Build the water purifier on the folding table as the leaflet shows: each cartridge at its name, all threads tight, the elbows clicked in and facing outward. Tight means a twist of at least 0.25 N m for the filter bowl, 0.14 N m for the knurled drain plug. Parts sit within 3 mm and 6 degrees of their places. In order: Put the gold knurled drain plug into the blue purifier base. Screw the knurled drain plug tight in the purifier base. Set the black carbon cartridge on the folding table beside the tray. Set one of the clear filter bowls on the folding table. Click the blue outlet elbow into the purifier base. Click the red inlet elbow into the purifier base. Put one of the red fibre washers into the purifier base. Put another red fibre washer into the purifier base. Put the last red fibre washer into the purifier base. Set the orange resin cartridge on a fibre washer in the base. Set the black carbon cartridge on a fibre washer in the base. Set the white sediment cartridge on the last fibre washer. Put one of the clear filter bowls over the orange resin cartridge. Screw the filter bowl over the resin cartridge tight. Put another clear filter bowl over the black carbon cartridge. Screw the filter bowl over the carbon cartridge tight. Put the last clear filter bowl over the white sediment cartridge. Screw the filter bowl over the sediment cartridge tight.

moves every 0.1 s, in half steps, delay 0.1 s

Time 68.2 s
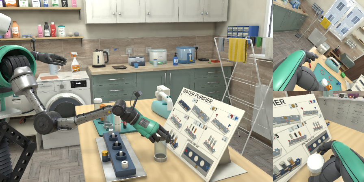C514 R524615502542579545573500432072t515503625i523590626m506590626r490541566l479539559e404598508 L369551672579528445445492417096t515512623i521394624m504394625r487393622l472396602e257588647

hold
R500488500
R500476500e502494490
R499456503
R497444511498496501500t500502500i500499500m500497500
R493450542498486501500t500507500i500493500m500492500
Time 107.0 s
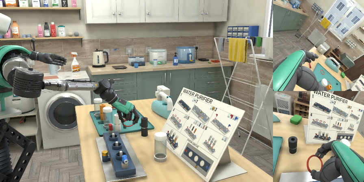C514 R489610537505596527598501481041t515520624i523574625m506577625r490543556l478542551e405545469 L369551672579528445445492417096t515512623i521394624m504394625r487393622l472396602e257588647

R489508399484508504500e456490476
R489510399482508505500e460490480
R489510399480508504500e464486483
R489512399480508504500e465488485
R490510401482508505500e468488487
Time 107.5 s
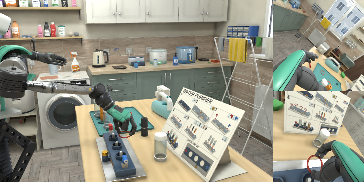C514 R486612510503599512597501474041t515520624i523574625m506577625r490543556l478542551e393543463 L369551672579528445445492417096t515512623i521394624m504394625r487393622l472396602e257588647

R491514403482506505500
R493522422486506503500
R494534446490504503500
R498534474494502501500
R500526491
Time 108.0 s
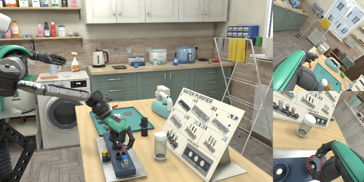C514 R484618489500600501595500469041t515520624i523574625m506577625r490543556l478542551e388541461 L369551672579528445445492417096t515512623i521394624m504394625r487393622l472396602e257588647

R500512500
hold
R499500503
hold
hold
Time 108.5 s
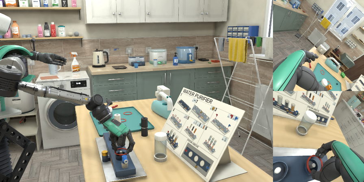C514 R484621489500600499595500469041t515520624i523574625m506577625r490543556l478542551e389541461 L369551672579528445445492417096t515512623i521394624m504394625r487393622l472396602e257588647

R499504503
R496508505503500501500
R496512505
R496512502
R498512501
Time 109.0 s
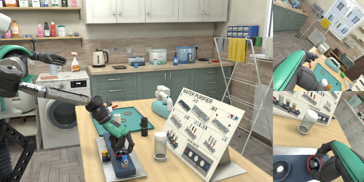C514 R484623490500600501595501469041t515520624i523574625m506577625r490543556l478542551e389542461 L369551672579528445445492417096t515512623i521394624m504394625r487393622l472396602e257588647

R500510500
R500506500t501507499i500498500m500496499r500499501l500499501
R500504500t500499500i500503500m500501500r500498505l501499502
Rt500493500i500506500m500503500r500499506l501498507
Rt500492500i500506500m501504500r500499504l501499505
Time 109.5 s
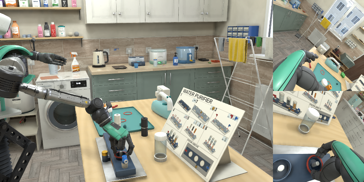C514 R484625490500600501595501469042t515520624i523576625m506578625r490541560l478541553e390542461 L369551672579528445445492417096t515512623i521394624m504394625r487393622l472396602e257588647

Rr500500502
Rt500498500m500501500r500500502l500500502
Rr500500502
Rr500500502
Rl500500501
R500504500r500499501
R500508500r500499501
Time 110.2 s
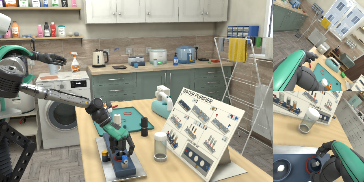C514 R484625490500600501595501469053t515513624i524580625m506581625r490541565l478540559e390542461 L369551672579528445445492417096t515512623i521394624m504394625r487393622l472396602e257588647

R500510500l501499501
R500510500
R500510500
hold
hold
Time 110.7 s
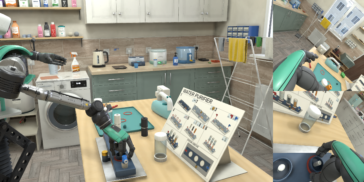C514 R484628490500600501595501469053t515513624i524580625m506581625r490540566l479539560e391543462 L369551672579528445445492417096t515512623i521394624m504394625r487393622l472396602e257588647

hold
hold
R500490500e495504498
R499478503t500497500i500503500m500502500
R498464517504498500500t500494500i500507500m500506500
R497458538508496498500t500494500
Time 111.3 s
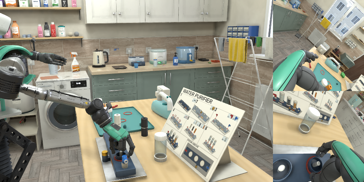C514 R484625490500600501595501469056t515511624i524582625m506582625r490540566l479539560e390543461 L369551672579528445445492417096t515512623i521394624m504394625r487393622l472396602e257588647

R496462565512492498500
R494468587515488499500
R493472599517486498500e508508502
R493474599519486497500e512516505
R493472599519486497500
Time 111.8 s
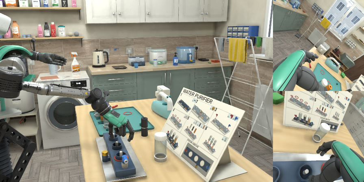C514 R482616511501599513598502478065t515507624i524587625m506587625r490540566l479539560e390543461 L369551672579528445445492417096t515512623i521394624m504394625r487393622l472396602e257588647

R493472599519486497500
R494474600517486498500
R494476600514488497500
R494478603512488496500e542510519
R494478603510486497500e545510526
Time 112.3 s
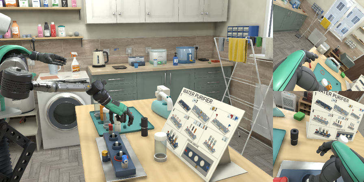C514 R481609537501596528599501490065t515507624i524587625m506587625r490540566l479539560e397545464 L369551672579528445445492417096t515512623i521394624m504394625r487393622l472396602e257588646

R494480603506486499500e553506531
R494482603502486499500
R494484603498486496500
R495486605496486497500
R495488605492486498500
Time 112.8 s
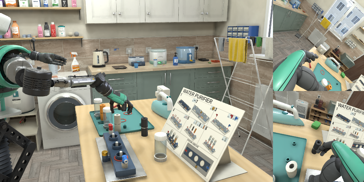C514 R479604565500595530600499503065t515507624i524587625m506587625r490540566l479539560e411545473 L369551672579528445445492417096t515512623i521394624m504394625r487393622l472396602e257588646

R493490606490486498500
R494490608487486498500
R495492609485486497500
R493492610482486496500
R492494608480488497500
